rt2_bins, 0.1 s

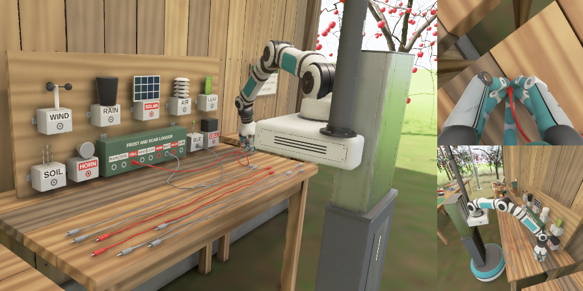R 593 -488 37, -7 -31 -95, -4 95 -31, 5, tips 0 -15 143, 12 -2 145, 6 7 142, -5 6 142, -9 -3 145. Base. Camera -370 1099 514, 58 -78 -25, -79 -60 6

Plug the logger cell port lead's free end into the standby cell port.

0 128 129 134 128 128 128 230 128 128 128 128 128 128 128 128 128 128 128 128 128 128 128 128 128 128
